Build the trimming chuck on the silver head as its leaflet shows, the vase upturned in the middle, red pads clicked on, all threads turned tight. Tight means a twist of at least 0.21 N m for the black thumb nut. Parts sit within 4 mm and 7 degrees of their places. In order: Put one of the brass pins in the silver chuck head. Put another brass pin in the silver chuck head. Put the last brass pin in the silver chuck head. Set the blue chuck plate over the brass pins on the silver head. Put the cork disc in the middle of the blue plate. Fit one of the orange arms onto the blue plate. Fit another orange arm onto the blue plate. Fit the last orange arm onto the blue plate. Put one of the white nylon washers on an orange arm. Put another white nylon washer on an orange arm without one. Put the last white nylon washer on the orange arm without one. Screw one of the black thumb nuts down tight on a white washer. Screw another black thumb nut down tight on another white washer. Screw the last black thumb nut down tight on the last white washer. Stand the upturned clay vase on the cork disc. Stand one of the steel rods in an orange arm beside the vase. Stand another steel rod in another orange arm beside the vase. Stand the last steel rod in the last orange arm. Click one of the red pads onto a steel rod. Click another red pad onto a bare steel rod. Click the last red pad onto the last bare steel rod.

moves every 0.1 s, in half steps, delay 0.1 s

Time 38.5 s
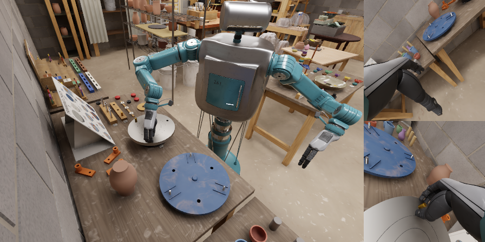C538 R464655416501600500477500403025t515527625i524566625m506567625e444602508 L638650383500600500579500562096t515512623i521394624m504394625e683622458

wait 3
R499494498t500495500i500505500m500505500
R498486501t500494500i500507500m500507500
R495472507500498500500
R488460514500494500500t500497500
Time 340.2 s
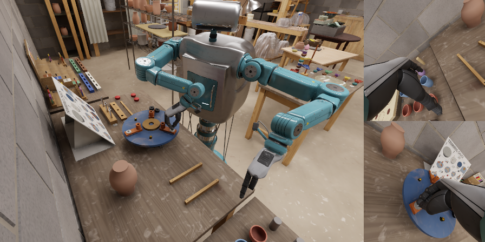C538 R490648428500600499400500494000t517549621i526550624m508549624e454589466 L558634339500600500565500576072t515512623i516394624m506456574e635584397

R496496498502482499500t499486502i498513502m499513501
R498490497500466500500t499473503i500516502m499521502
R499490498500444500500i501516502m500518503
R500496500500428500500i500512500m499513501e460464524
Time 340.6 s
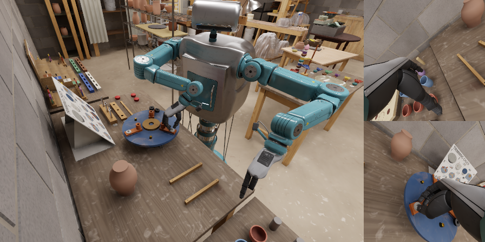C538 R489647427500600500405500470024t516528624i525566626m507567625e450586468 L558634339500600500565500576072t515512623i516394624m506456574e635584397

R500500500500416500500i499506500
R500500500500408500500m500503500
R500498500499406498500t499500500m501500500e436468555
R498498501499408498500
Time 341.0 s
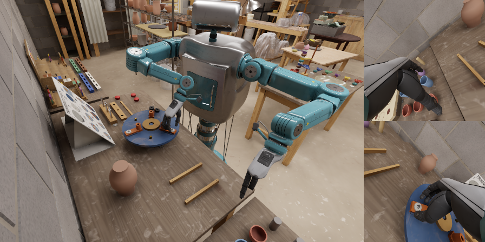C538 R489647427500600500442500419036t515521624i524572626m506572625e439579476 L558634339500600500565500576072t515512623i516394624m506456574e635584397

R498500501500422500500m500499500
R500502500500438500500e465482543
R499508498500452497500
R496512498499462498500
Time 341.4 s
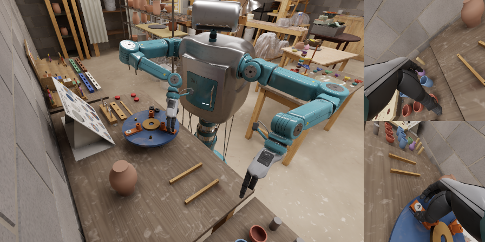C538 R489647428500600500487500401035t515522624i524572626m506571625e431575486 L558634339500600500565500576072t515512623i516394624m506456574e635584397

R496512501500478500500
hold
hold
hold
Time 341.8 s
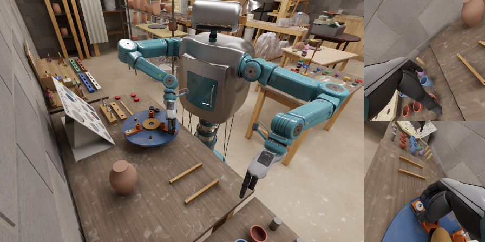C538 R489649428500600500497500400035t515522624i524572626m506571625e430576488 L558634339500600500565500576072t515512623i516394624m506456574e635584397

R499500498
hold
Rt500502500i500496500m500497500
Rt500504500i500493500m500495500
Rt500504500m500495500
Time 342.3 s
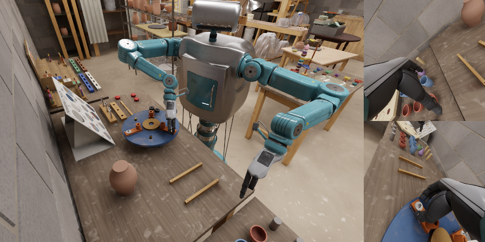C538 R489649427500600500497500400032t515523624i524570626m506570625e430576488 L558634339500600500565500576072t515512623i516394624m506456574e635584397

Rt500504500i500493499m500495500
Rt500504500i500493499m500495500
Rt500504500i500494500m500495500
Rt500504500i500496500m500495500
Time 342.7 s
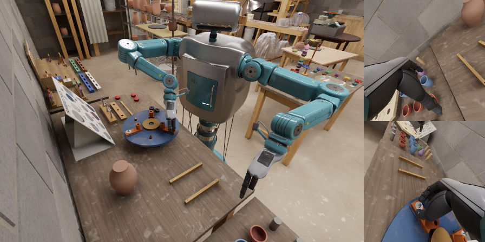C538 R489649427500600500497500400019t515528624i524561625m506563625e430576488 L558634339500600500565500576072t515512623i516394624m506456574e635584397

Rt500504500i500495500m500495500
Rt500504500i500495500m500495500
Rt500504500i500495500m500495500
Rt500504500i500495500m500495500
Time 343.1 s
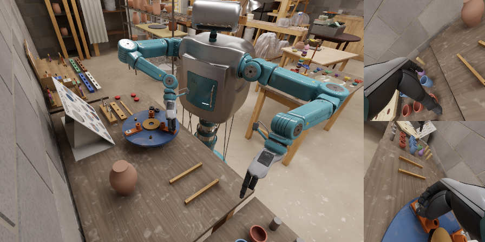C538 R489649427500600500497500400009t515533624i524555626m506557626e430576488 L558634339500600500565500576072t515512623i516394624m506456574e635584397

Rt500504500i499495500m500495500
R500500500502502499500t500504500i499499500m500495500
R500500500502514499500t500505500i499500499
R500500500500528500500t500505500i500500499
